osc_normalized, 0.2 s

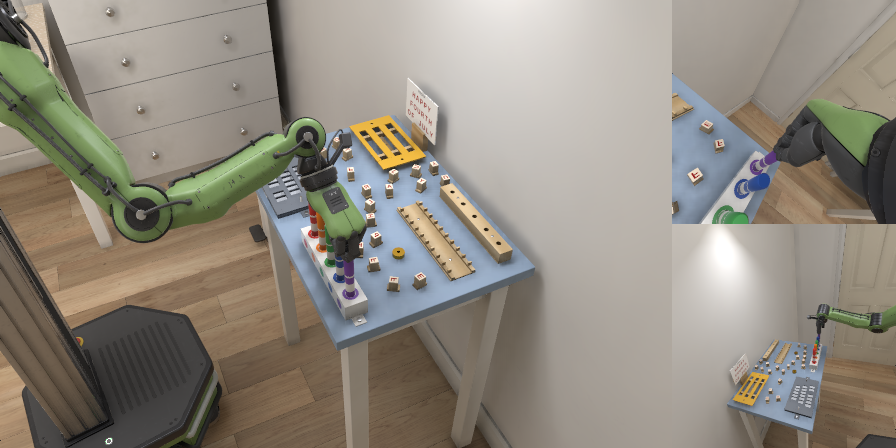R 479 -518 156, 0 0 -100, 1 -100 0, 0, tips 14 41 125, 22 46 124, 6 48 124, -10 42 57. Base. Camera 102 -1155 927, 35 64 -69, 85 -52 -4

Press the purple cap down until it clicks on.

[-0.006, -0.005, -0.027, 0.000, 0.000, 0.000, 0.99, -0.002, 0.011, -0.006, 0.000, 0.000, 0.000, 0.000, 0.000, 0.000, 0.000, 0.000, 0.000, 0.000, 0.000, 0.000]
